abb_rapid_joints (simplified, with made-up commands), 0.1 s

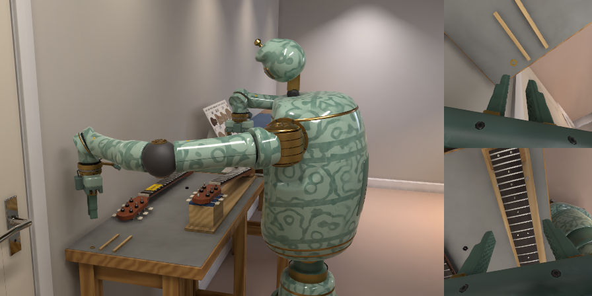R joints 113 96 -99 119 -129 118 -106, 339 -470 162, 0 0 -100, -100 1 0, 70. L joints 92 32 -84 62 120 -110 -76, 610 266 113, 0 0 -100, -63 78 0, 25. Torso joints 326. Base. Camera -90 1447 606, 25 -94 -22, -97 -26 1
T_ROB_R: MoveAbsJ [112.6,95.9,-99.2,118.8,-128.5,118.3,-106.1], v10, fine, tool0;
T_ROB_R: g_MoveTo 69.6;
T_ROB_L: MoveAbsJ [92.1,32.0,-84.3,61.9,120.2,-110.1,-75.8], v10, fine, tool0;
T_ROB_L: g_MoveTo 25.1;
Set_torso [326.3];
Set_base [0.0,0.0,0.0];

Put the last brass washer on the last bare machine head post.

T_ROB_L: MoveAbsJ [88.3,30.8,-83.9,58.8,116.0,-105.7,-76.9], v300, fine, tool0;
Set_base [0.0,0.1,0.0];
